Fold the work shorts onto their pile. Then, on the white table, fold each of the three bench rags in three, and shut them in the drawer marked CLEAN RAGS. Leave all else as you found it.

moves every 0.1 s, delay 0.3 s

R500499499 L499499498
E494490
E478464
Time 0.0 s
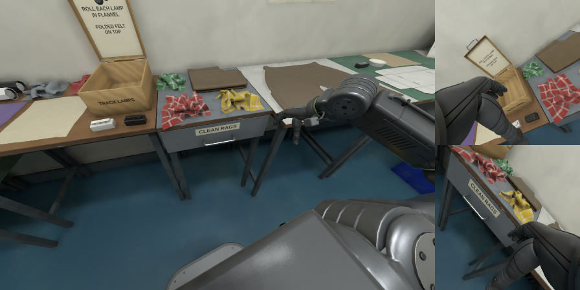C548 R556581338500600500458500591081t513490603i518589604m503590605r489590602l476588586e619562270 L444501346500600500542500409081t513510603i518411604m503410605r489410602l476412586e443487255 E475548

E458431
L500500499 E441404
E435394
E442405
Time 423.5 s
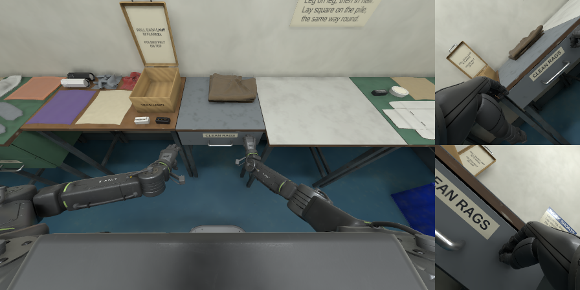C556 R539668375497564577497423564000t512534604i518542605m504539604r489542602l477544591e567613273 L456635324502594533494533406071t513502604i518419605m503419605r489419602l477421590e384584263 E500556

Ri500501500r500501500
hold
hold
R500499500
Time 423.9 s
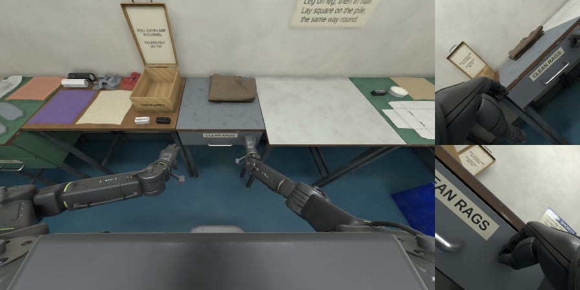C556 R539668376497564577497423564000t512533604i518540605m504538604r489542602l477544591e567613274 L456636325502594533494533406071t513502604i518419605m503419605r489419602l477421590e384584264 E500556

hold
R500499499t500503499i500501500m500503501r500501500l500501500
R500499493t500493501i501512503m499512503r499511502l497510502
R501498484499500500500t500475502i502531504m499527504r499525503l497524502
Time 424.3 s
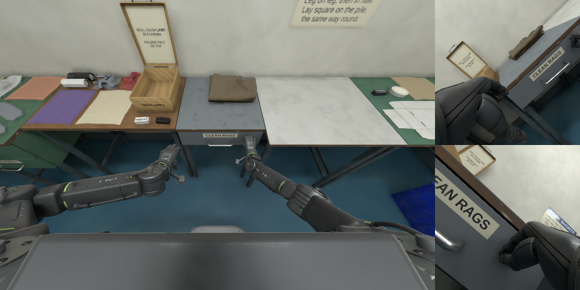C556 R539668375497564577497423564000t512533604i518540605m504539604r489542602l477544591e567613273 L456635324502594533494533406071t513502604i518419605m503419605r489419602l477421590e384584263 E500556

R501496473498500500500t500466500i502541501m500536502r500534500l500534498
R502493465498500500500t500471499i501536498m500530500r501529498
R502491461497500500500t500484498i500525495m501518498r502515498
R503489459496500500500i498511496m500509498r501507499l501506498
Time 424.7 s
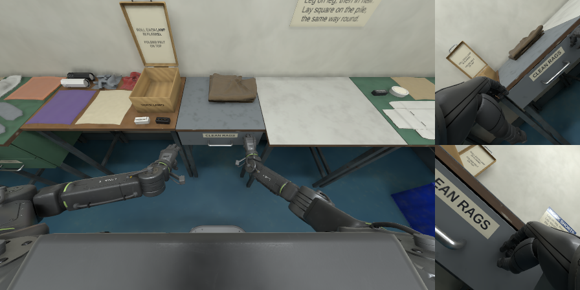C556 R539668371497565576497424565036t512513606i519561609m503562608r488565605l474566594e570614268 L456636324502595533494533406071t513502604i518419605m503419605r489419602l477421590e384584263 E500556

R504486459495500500500i499503498l501503499
R505482460493500500500t501500500i499500499
R506478462492500500500i500500499
R507475463492499499500i500502498
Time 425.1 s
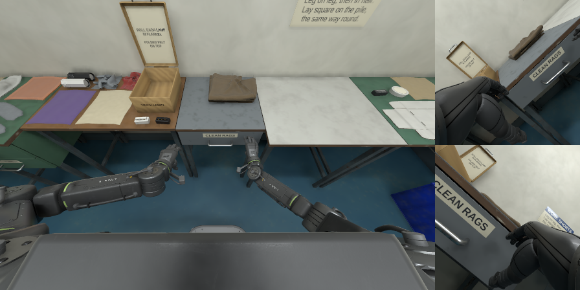C556 R539665358497568573497427568071t512497604i518581607m503580605r490581603l476581590e579616256 L456636324502595533494533406071t513502604i518419605m503419605r489419602l477421590e384584263 E500556

R507474464492499499500i500503498
R507473465491499499500i500503498e533484479
R508473465490500500500i500503498e534481485
R507474465488500500500i500503498e534478489
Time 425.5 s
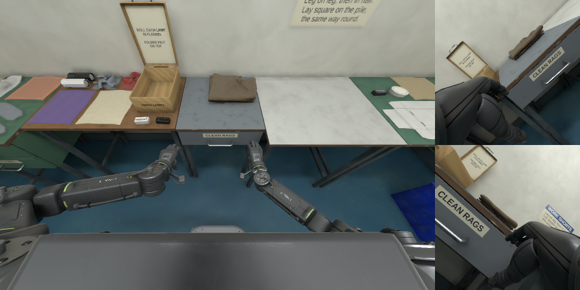C556 R541658346497575566497434575069t513498604i518578607m503581605r490582603l477582589e588615245 L456636324502595533494533406071t513502604i518419605m503419605r489419602l477421590e384584263 E500556

R507474465487500500500i500504498e532476492
R506476466487500499500i500504498
R505479472489500499500i500504498
R504484478491500499500i500504498
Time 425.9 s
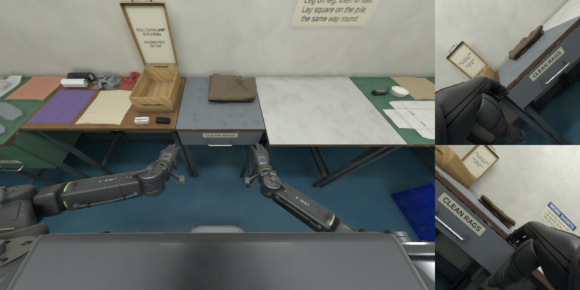C556 R544650335497582557497443582069t513498604i517578607m503581605r490582603l477582589e599608240 L456635324502594533494533406071t513502604i518419605m503419605r489419602l477421590e384584263 E500556

R502490487i500504498
R501495493i501504498
Ri501503498
Ri500503498
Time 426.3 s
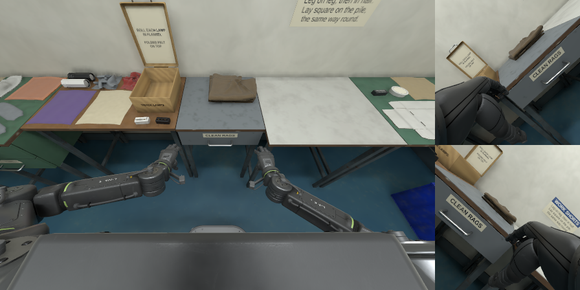C556 R545645327498588548496452588069t513498604i517578607m503581605r490582603l477582589e605603239 L456636324502594533494533406071t513502604i518419605m503419605r489419602l477421590e384584264 E500556

Ri500503498
Ri500504498
Ri500504498
Ri500504498
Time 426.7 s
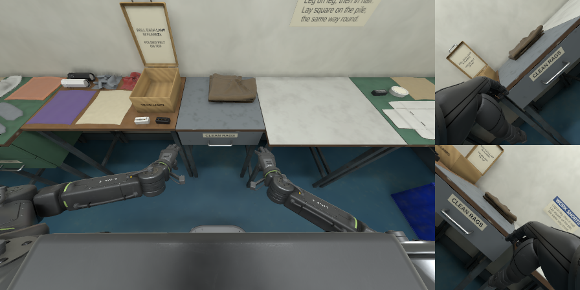C556 R545644327498588547496453588069t513498604i517578607m503581605r490582603l477582589e605602239 L456636324502595533494533406071t513502604i518419605m503419605r489419602l477421590e384584263 E500556

Ri500504498
Ri500503498
Ri501503498
Ri501503498
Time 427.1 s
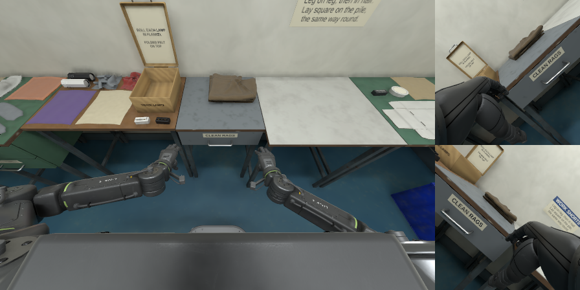C556 R545644327498588547496453588069t513498604i517578607m503581605r490582603l477582589e605602239 L456636324502595533494533406071t513502604i518419605m503419605r489419602l477421590e384584263 E500556

Ri500504498
